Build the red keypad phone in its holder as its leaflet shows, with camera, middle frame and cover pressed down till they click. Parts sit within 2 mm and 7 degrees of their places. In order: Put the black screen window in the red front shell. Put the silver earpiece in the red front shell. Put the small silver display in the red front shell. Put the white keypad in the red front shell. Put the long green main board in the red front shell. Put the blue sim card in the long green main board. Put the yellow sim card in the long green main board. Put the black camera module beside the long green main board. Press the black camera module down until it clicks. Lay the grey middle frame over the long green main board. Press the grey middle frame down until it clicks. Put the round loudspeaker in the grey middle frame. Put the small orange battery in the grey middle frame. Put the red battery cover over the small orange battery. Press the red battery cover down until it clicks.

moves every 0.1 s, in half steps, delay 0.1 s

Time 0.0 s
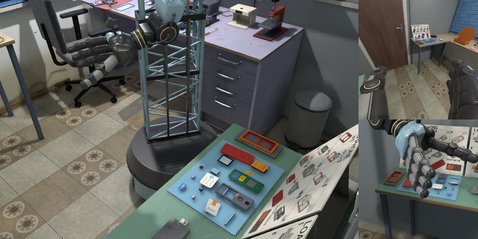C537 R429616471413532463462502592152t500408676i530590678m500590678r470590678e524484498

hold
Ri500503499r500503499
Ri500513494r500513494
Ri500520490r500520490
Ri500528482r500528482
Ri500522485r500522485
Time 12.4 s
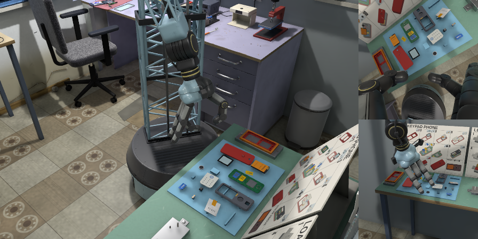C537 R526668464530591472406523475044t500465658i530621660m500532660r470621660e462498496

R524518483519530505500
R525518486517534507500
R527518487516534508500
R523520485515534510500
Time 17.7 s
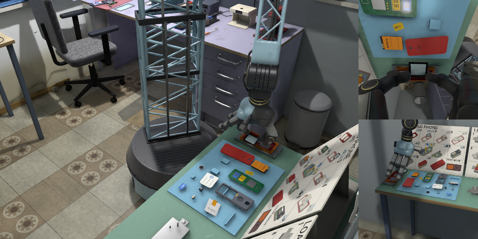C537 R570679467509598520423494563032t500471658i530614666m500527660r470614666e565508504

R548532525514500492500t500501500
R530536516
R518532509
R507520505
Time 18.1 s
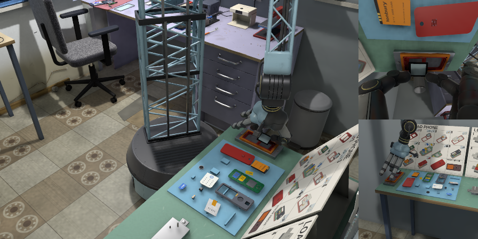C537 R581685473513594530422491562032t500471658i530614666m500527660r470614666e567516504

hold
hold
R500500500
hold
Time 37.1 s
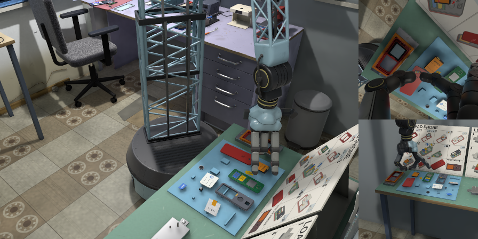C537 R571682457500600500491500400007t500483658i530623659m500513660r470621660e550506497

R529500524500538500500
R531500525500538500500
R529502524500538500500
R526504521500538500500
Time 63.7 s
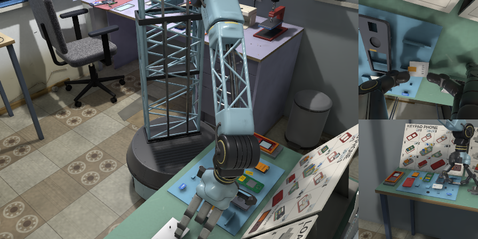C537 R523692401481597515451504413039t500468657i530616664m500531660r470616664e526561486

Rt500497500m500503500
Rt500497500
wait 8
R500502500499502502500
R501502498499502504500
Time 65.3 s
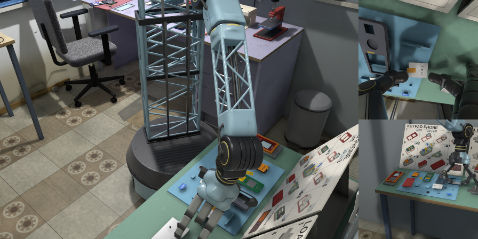C537 R524693401478597515449502414044t500466657i530616664m500533660r470616664e527563487

hold
Rt500503501i500508493m500498500r500509493
Rt500507500m500495500
hold
Rt500505500m500495500
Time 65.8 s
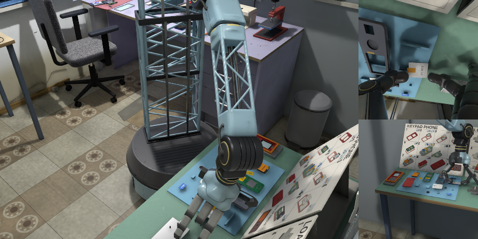C537 R524693401479597515449502414038t500469657i530622658m500530660r470624658e527563487

Rt500499500m500499499
Ri500497503m500498499r500497502
Ri500496504r500496504
Rt500501500i500495504r500496504
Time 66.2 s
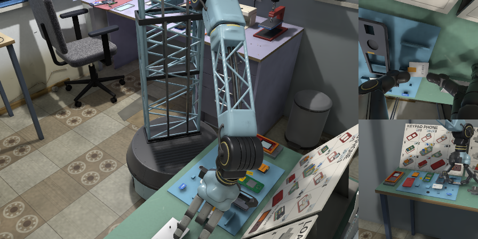C537 R524693401479597515449502414035t500470657i530624657m500529659r470624657e527564487

Rt500501500i500493506r500493505
Rr500496503
Ri500495503r500499501
Ri500497502
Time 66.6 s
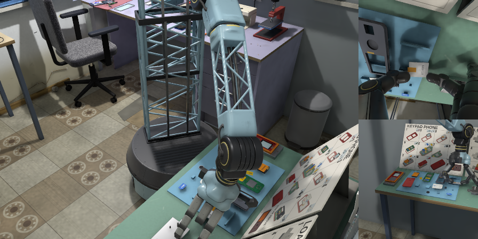C537 R524693401479597515449502414035t500470657i530618663m500528659r470615665e527564487

R499490502i500497502m500498500
R501480503499498497500
R503470503494494489500
R503466508489492483500
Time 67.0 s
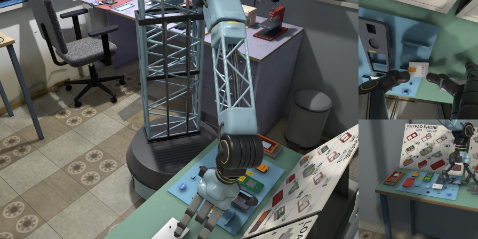C537 R524690401480597514450502413035t500470657i530614665m500528660r470619662e528555485

R502460511487488478500
R508460518487486473500
R520464527488480476500
R530472539491474484500
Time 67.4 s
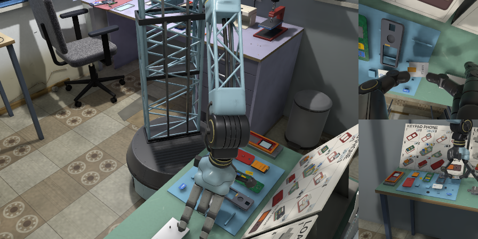C537 R525684403493600505458501409035t500470657i530614665m500528660r470619662e523536484

R544484553497470492500
R555492564500466496500
R559498570501464498500
R557500569502464501500
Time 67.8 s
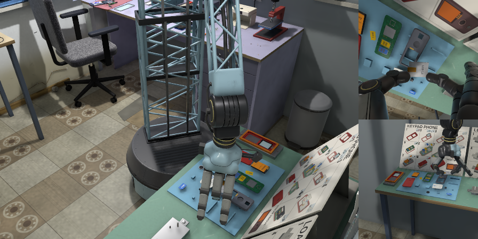C537 R534680413500600500478500402034t500470657i530614665m500528660r470619662e522521485

R557500569502464501500
R559500570503464499500
R557498569501464498500
R557500569500464500500
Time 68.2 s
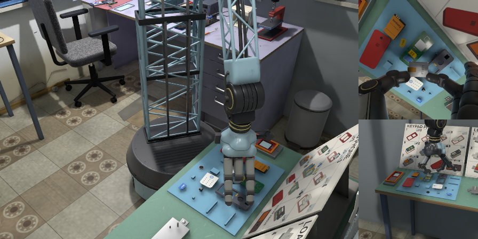C537 R546680428500600500505500400034t500470657i530614665m500528660r470619662e529514488

R559498568502464501500
R559500570502464501500
R555500568500464500500
R555498568500464500500
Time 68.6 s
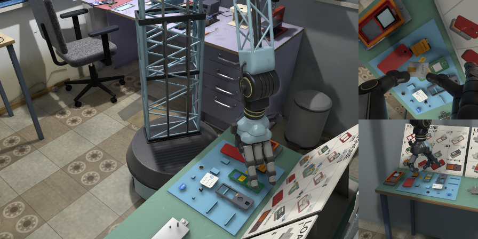C537 R558680443500600500532500405034t500470657i530614665m500528660r470619662e536508491

R557498569502464501500
R559502570502464501500
R555506564501464498500
R548510559500466500500
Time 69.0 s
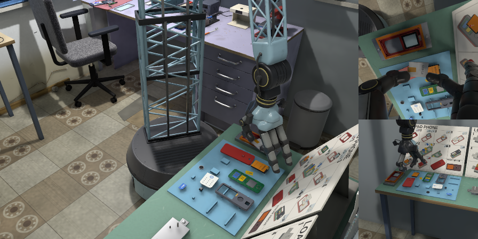C537 R570680457500600500556500417034t500470657i530614665m500528660r470619662e546505496

R533514543493474506500
R520518527485484511500e599504549
R515518517480488512500e612508560
R508518512479490511500e615516568
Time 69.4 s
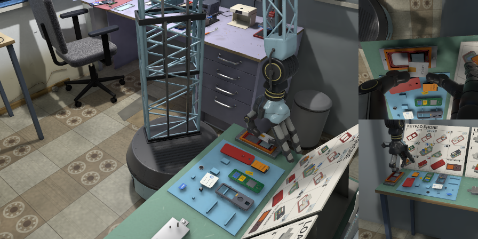C537 R578684467496600493572498430034t500470657i530614665m500528660r470619662e565505505

R505518508479490511500e615526575
R505520510482492512500e606530575
R504514506486494509500
R501508503489496506500
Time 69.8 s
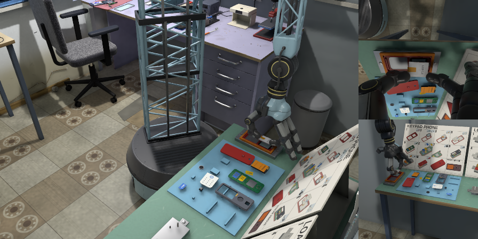C537 R579687469490598481576495435034t500470657i530614665m500528660r470619662e581509516

R498504499
hold
hold
hold
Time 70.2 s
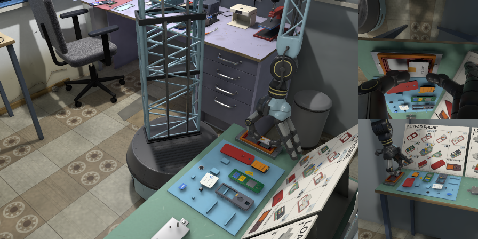C537 R579688469488596476577494437034t500470657i530614665m500528660r470619662e588512522

hold
hold
hold
hold
hold
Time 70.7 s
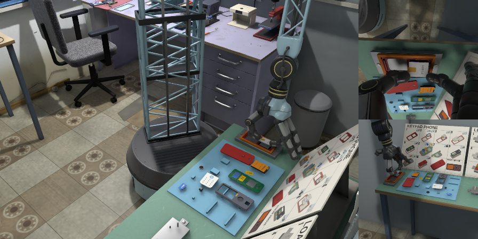C537 R579688469488596476577494437034t500470657i530614665m500528660r470619662e589512522

R501502498501500496500
R499506497505500493500
R498508495505500491500
R498506495505500493500
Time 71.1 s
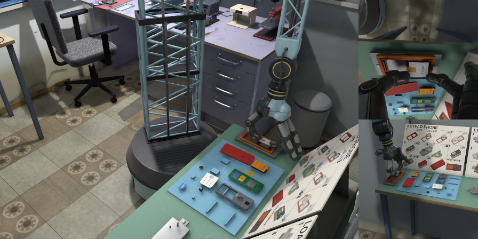C537 R579689468492597478577493437034t500470657i530614665m500528660r470619662e584512518

R501506496502500494500
R501504498501500496500
R500506500
hold
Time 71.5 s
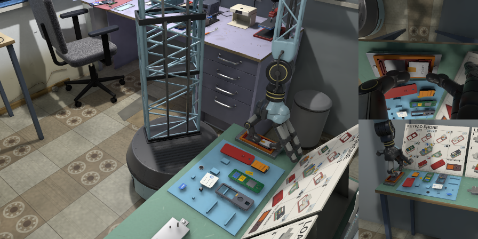C537 R580690468494598480577492437034t500470657i530614665m500528660r470619662e581512515

hold
R500500500
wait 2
R497500501
R497500503
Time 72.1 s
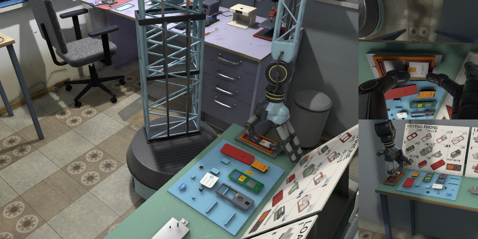C537 R580691468494598480577492437034t500470657i530614665m500528660r470619662e581512514

hold
hold
R500500500500500504500
R502498501501500509500
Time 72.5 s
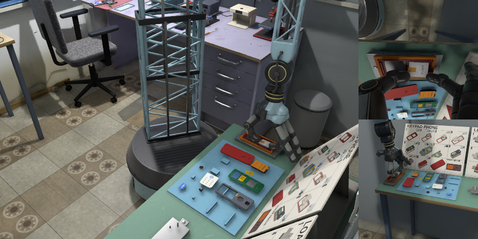C537 R579691468494598480577492437034t500470657i530614665m500528660r470619662e581512515

R506498502503500510500
R506500502503500510500m500499500
hold
Rt500499500m500501500
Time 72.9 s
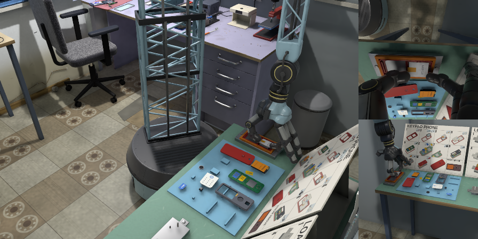C537 R580690469488597481577497437034t500470657i530614665m500528660r470619662e583513516

R501502503
R503502503t500498500m500502500
Rt500498500m500502500
R503500503t500496500m500504500
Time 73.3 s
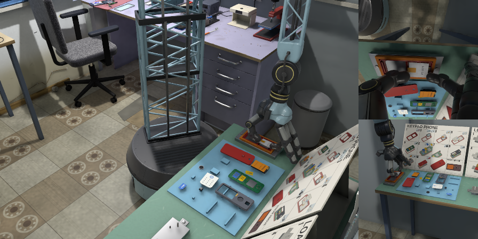C537 R580691469487597481577498437036t500469657i530614665m500529660r470619662e583513517

R501500503t500495500i500503497m500505500r500502498
Ri500507495r500504497
Ri500508494r500505496
Ri500507495
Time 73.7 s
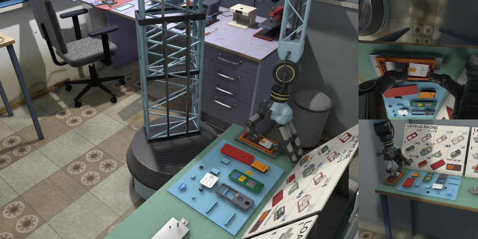C537 R580691469487597481577498437046t500464657i530619662m500534660r470620661e584513517

Ri500504497r500503497
Rr500502498
Rr500503497
R500496500i500502498r500504496
R500492500
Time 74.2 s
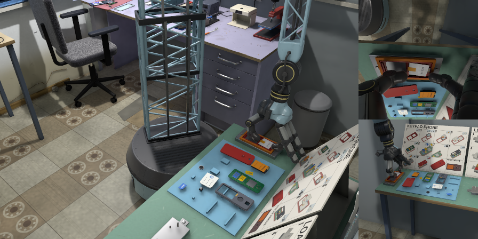C537 R580691469487597481577498437047t500464657i530623659m500534660r470621660e584513517

R500488500
R500486500r500503497
hold
hold
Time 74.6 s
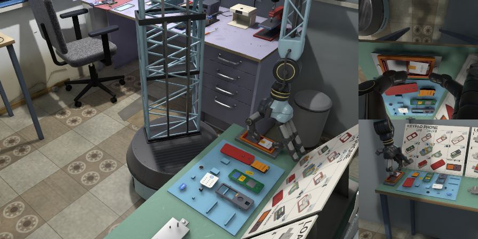C537 R580689469487597481577498437047t500464657i530623659m500534660r470621660e584511517

hold
Rr500503497
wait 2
Rr500503497
hold
Rr500503497
Rr500503497
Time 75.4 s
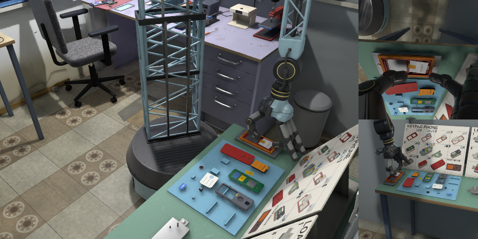C537 R580688469487597481577498437047t500464657i530623659m500534660r470618663e583511517

Rt500501500i500502498m500499500r500506494
R502500501501500496500t500504500m500495500
R504500501502500490500t500508500m500492500
R504500501503498486500t500510500m500489500
R503500503504498484500t500511500m500488500
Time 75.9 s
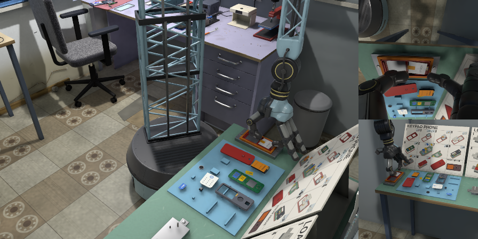C537 R581688469493598482577494437034t500470658i530622659m500527660r470619662e579510514

R507500503505498482500t500510500m500490500
R507500503505498482500t500508500m500496500
R504500501504498484500t500496500
R504502501503500486500t500497499i500500499m500498499r500504497
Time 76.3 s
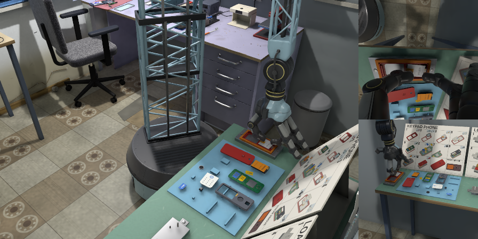C537 R583689470503599485578488438017t500478658i530622659m500519660r470619662e571509508

R504504500t500499500i500503497m500498500r500506495
R500504500t500505500i500503497
R502504501t500502500i500504497m500499500r500502498
Rt500502500i500504496m500500501r500501498
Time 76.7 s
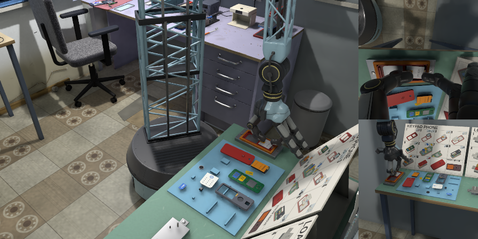C537 R583690470507599486577486438016t500478658i530621661m500517660r470624658e565509504

Rm500499500r500501499
Rt500501499i500500499m500498499r500498502
Rt500501500i500502498m500501500r500501499
Rt500502500m500501500
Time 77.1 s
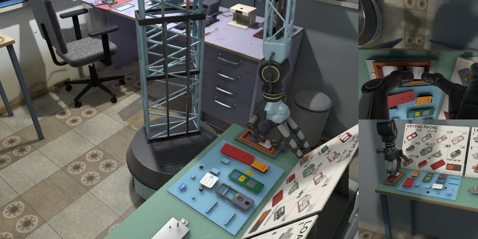C537 R583690470507599486577485438014t500478657i530623658m500516659r470624658e565509504

Ri500502499
Rr500505496
R500502500r500505496
R500504500
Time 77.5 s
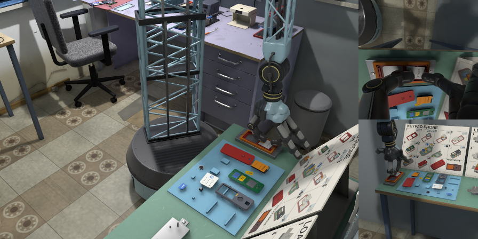C537 R583690470507599486577485438014t500480658i530625656m500517660r470621660e565509504

R500504500
R500504500
hold
R497504501
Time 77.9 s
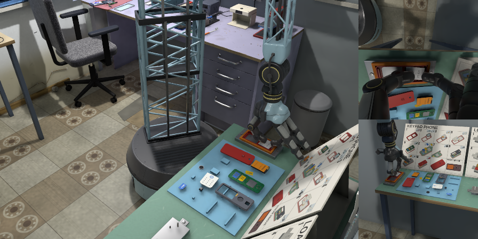C537 R583691470507599486577485438014t500480658i530625657m500517660r470625657e565510504

hold
R500500500
hold
hold
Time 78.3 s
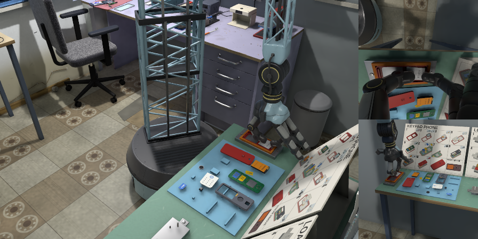C537 R583691470507599486577486438013t500481658i530625657m500517660r470625657e565510504

hold
Rt500500501
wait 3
R497500501t500499501
R496500500
hold
R494502498
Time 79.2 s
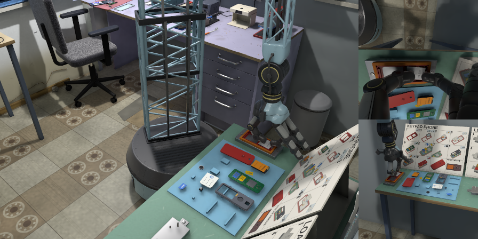C537 R583691470507599486577486438014t500481658i530625657m500517660r470625657e565510504

R494500498
R494500498
Rt500499500
hold
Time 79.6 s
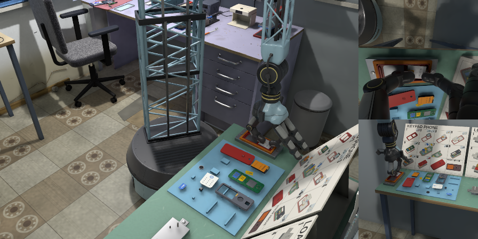C537 R582691470507599486577486438014t500480658i530625657m500517660r470625657e564510503

hold
R500496500502500501500
R500492500506498502500t500498500m500502501
R494488500513498505500t500495500m500506501
R487488499517500507500t500493500m500508501
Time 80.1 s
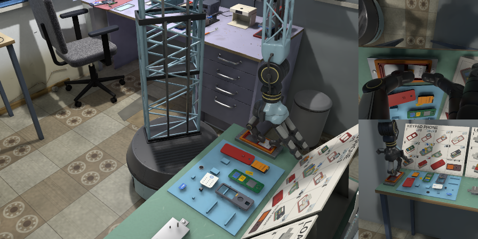C537 R582690470506599489578488438016t500479658i530625657m500518660r470625657e563509502

R484490498517500507500m500506500
R486492499515500506500
R492496499
hold
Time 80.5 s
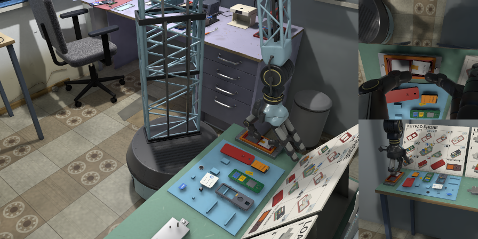C537 R578688470501600500578499437028t500473658i530625657m500525660r470625657e549510496

Rt500499500
hold
hold
hold
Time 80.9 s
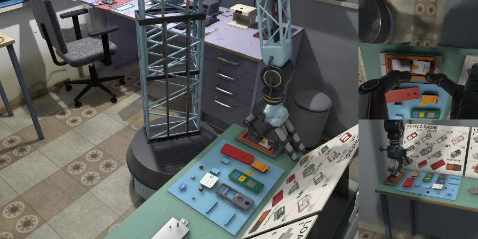C537 R579688470501600500578499437029t500473658i530625657m500525660r470625657e549510496

hold
R505494504500508500500t500502500m500498500
R510488508501516503500t500505500m500495500
R512486509501524503500m500495500
R512488507499532502500t500504500m500495500
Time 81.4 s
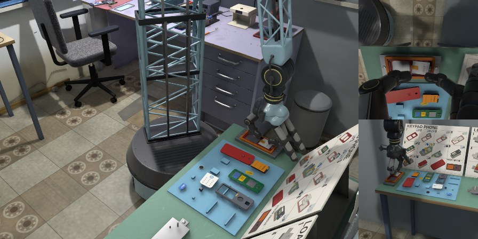C537 R579687471501600500574500433026t500474658i530625657m500523660r470625657e551509497

R507494503500538500500t500503500m500495500
R504496501500538500500t500503500m500495500
R501498503500538500500t500503500m500495500
R503498503500538500500t500504500m500495500
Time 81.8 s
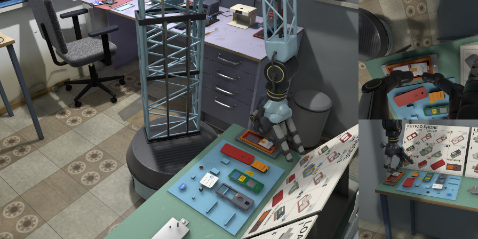C537 R581685472500600500554500416016t500478658i530625657m500517660r470625657e555507499

R502500501500538500500t500504500m500495500
R502500501500538500500t500504500m500495500
R502498501500538500500t500504500m500495500
R501498503499538502500t500505500m500495500
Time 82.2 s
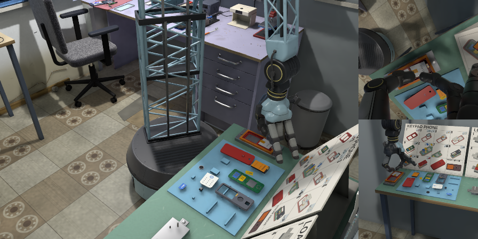C537 R582685472501600500529500404007t500482658i530625657m500512660r470625657e558506501

R502500501499538502500t500505500
R504500501500538500500t500505499
R502500501500538500500t500505499
R499500502500538500500t500501499m500498499r500499501
